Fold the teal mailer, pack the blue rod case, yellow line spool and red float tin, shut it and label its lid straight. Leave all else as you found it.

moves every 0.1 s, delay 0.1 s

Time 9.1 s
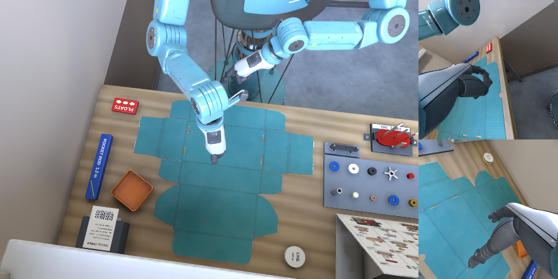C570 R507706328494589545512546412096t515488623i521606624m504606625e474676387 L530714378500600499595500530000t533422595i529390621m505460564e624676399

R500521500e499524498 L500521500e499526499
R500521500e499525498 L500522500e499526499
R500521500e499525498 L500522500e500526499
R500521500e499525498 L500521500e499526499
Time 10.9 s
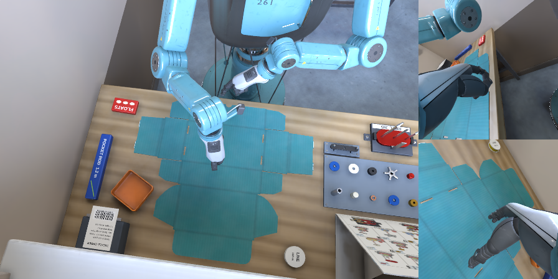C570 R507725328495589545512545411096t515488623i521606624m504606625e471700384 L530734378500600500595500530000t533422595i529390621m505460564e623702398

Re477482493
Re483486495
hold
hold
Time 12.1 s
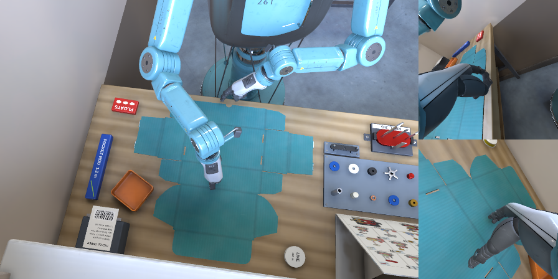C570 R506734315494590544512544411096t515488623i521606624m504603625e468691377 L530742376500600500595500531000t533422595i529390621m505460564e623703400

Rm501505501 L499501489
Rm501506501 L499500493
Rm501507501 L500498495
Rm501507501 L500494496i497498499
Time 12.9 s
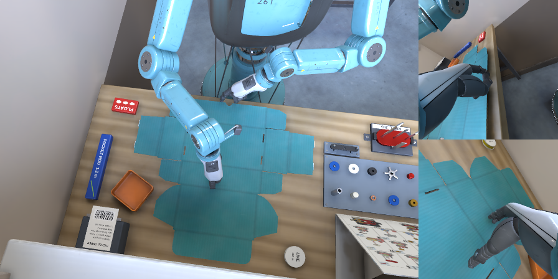C570 R506734316494591541512541410096t515488623i521606624m503603625e467692378 L529737373500600500596500530000t533422595i532392621m505460564e622701397

Rm502511500 L499468488
L499465486500498500500i494497500
Rm502512499 L498462482500495500500i494496499
Rm502512499 L497460479500493500500i493495498
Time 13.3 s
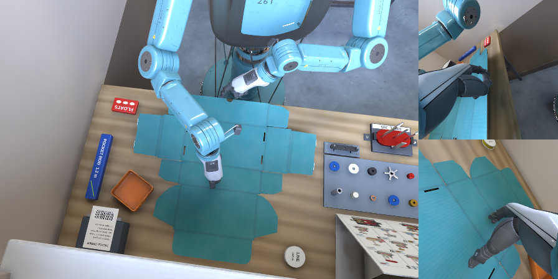C570 R506734316494591541512541410096t515488623i521606624m504603626e467692378 L529725371500600500596500529000t533422595i532392622m505460564e620697392

Rm502513498 L497460476500491500500i493495498
Rm502513498 L496463473500489499500i493494498
L496468472500487499500i492494498
Rm502514498 L495475472499486499500
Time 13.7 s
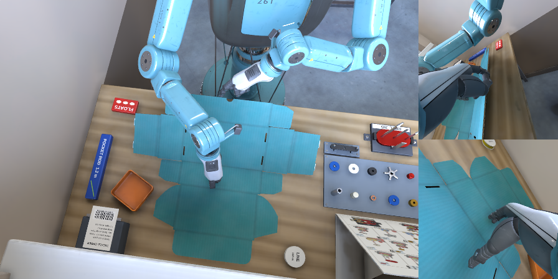C570 R506734316494591541512541410096t515488623i521606624m504604626e467692378 L528710365499600500594501535000t533422595i531392622m505460564e615690385

L495488469499486499500i491494498
L494501464500486498500i491494497e491485489
L494509459501487497500i491493497e496478486
Rm502514498 L493505464501491498500i501500500e497474485
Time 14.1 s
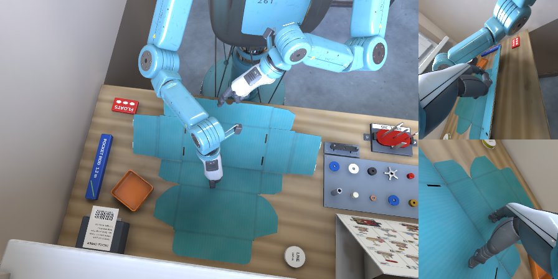C570 R506734316494591541512541410096t515488623i521606624m504605625e467692378 L526701353499600500586501552000t533422595i525388621m505460564e611684380

Rm502516497 L496501478500495500500i506503502e499482491
Rm502517497 L499501494i506504502
L504499515500502500500
Rm501517497 L508497532500506500500
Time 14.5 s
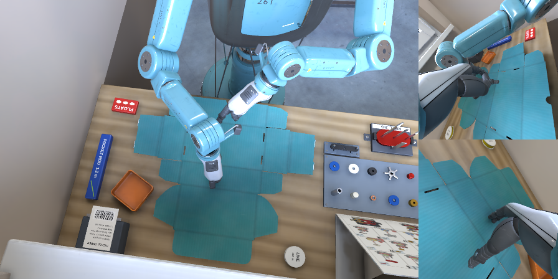C570 R506734316494591541512542410096t515488623i521606624m504604625e466692378 L524702344500600500581500559000t533422595i528389621m505460564e610677376

Rm501518497 L509501536499509501500
R500510504 L508505530499510501500
R500500502m501518497 L505506516500507501500
R499491501m501518496 L501503505
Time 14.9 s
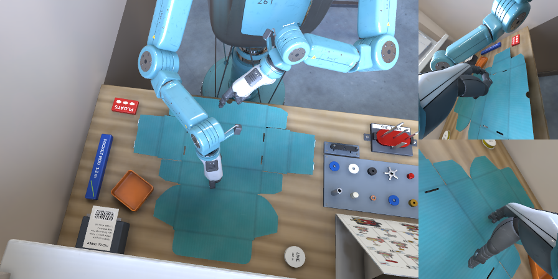C570 R506734316494591541512542410096t515488623i521606624m504605625e466692378 L527703357499600498587502549000t533422595i529390621m505460564e616681379

R500491499m501516496 L499501500501501500500
R500494500m500498500
Rm499487503
Rm499486503
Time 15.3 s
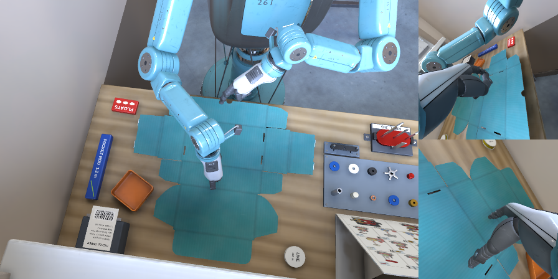C570 R506731316494589545512545412096t515488623i521606624m505621622e467690376 L528703358498600499588502547000t533422595i529390621m505460564e617681379

hold
hold
R500505501 L501513513500501500500
R500511501m500499500 L503525525500502499500
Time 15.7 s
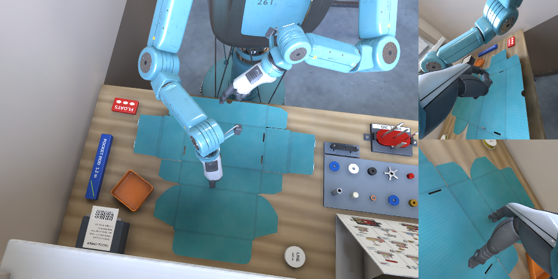C570 R506731316494589545512546412096t515488623i521606624m504608625e467690376 L528703358498600499588502547000t533422595i529390621m505460564e617681379

R501515502 L504531531501503499500
R501515502 L503531530501504499500
R500514503 L503532526501505499500
L503533521500507499500
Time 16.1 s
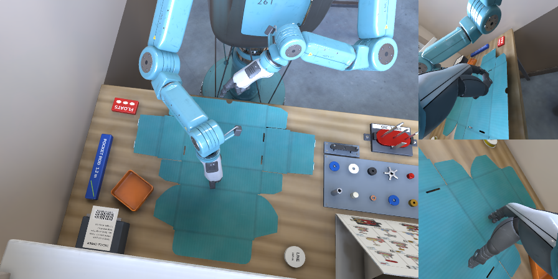C570 R506734316494590543512544411096t515488623i521606624m504603625e467691377 L529714370500600500590501543000t533422595i529390621m505460564e620689384

R499511505m501505501 L503533515500509500500
Rm501506501 L502532511500509500500
Rm501507501 L501531505501506500500
Rm501508501 L500529497
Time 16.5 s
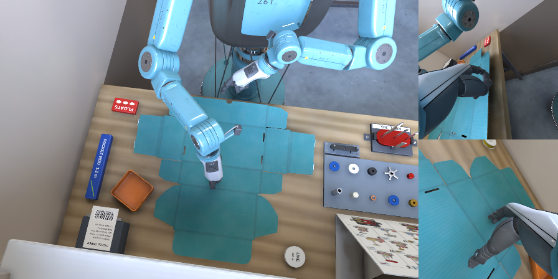C570 R506734316494591542512542410096t515488623i521605624m504602625e467692378 L530728377500600499595500533000t533422595i529390621m505460564e624694390

Rm501509501 L499518488
L498504482
Rm501510500 L498489484
Rm501511500 L498480489e498488488
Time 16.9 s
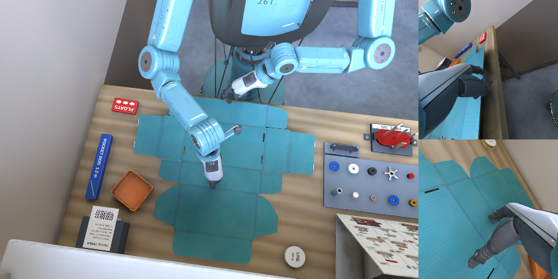C570 R506734316494591541512542410096t515488623i521606624m504602625e467692378 L530735374500600500595500531000t533422595i529390622m505460564e624695391

Rm501512500 L499474489
Rm501512499 L499470487i497498499
Rm502513499 L498465484500496500500i497497499
L497462482500493500500i496497499
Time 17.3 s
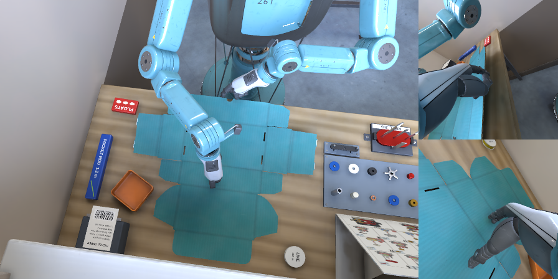C570 R506734316494591541512541410096t515488623i521606624m504603626e467692378 L529727371500600500595500530000t533422595i531392622m505460564e623690386

Rm502514498 L497464480500491499500i496497499
L496469479500490499500i496497499
Rm501515498 L496476478500489499500
Rm501515497 L495483476500488500500
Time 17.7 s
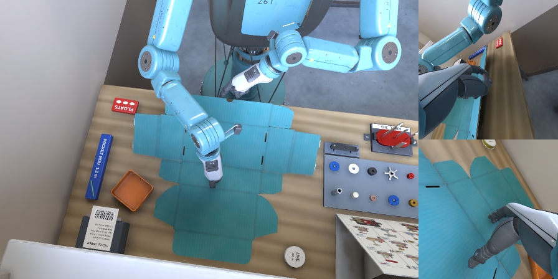C570 R506734316494591541512541410096t515488623i521606624m504603626e467692378 L528711364500600500592500539000t533422595i529391622m505460564e619684381

Rm501516497 L495489473500488500500i497498499
L494494469500488499500i497498499
Rm501517497 L494498467500489499500
L495501468500491500500
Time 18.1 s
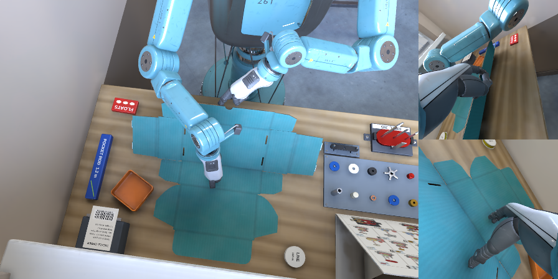C570 R506734316494591542512542410096t515488623i521606624m504604626e467692378 L526705354500600500586500552000t533422595i529391621m505460564e614680378

Rm501518497 L498502477
Rm501518496 L500501490
Rm501519496 L505495509500500499500i496495498
L508490523500503499500
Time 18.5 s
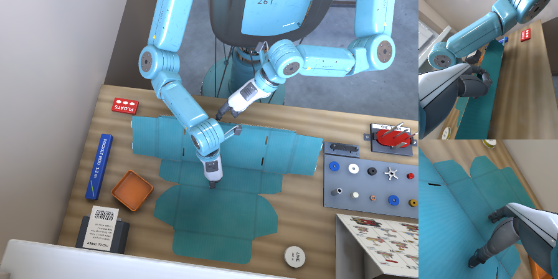C570 R506734316494590542512543410096t515488623i521606624m504604626e467691377 L524705347499600500582501557000t533422595i530392622m505460564e612679377

Rm501520496 L509494527500507501500
R500511503 L507501524500509502500
R500501502m501520496 L504503514500507501500
R499491500 Li500499500
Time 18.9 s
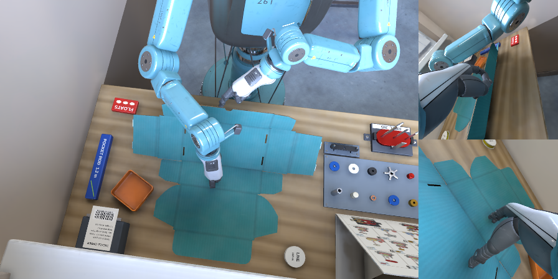C570 R506734316494591542512542410096t515488623i521606624m504605625e467692378 L527703357499600499587502549000t533422595i526388620m505460564e616680378

R499491499m501518495
R500495499m500501499 Li501500500
Rm499487503 Li502502501
Rm499484504 Li502503501
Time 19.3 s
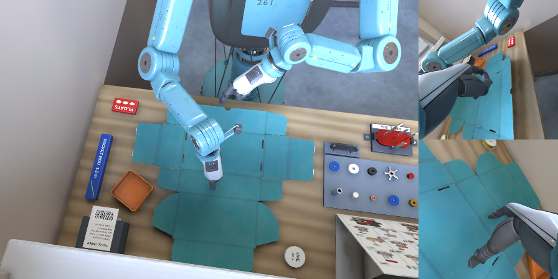C570 R506731316494589545512545412096t515488623i521606624m505623622e467690376 L528703358499600499588502547000t533422595i526387620m505460564e617681379

Rm499488502
hold
hold
hold
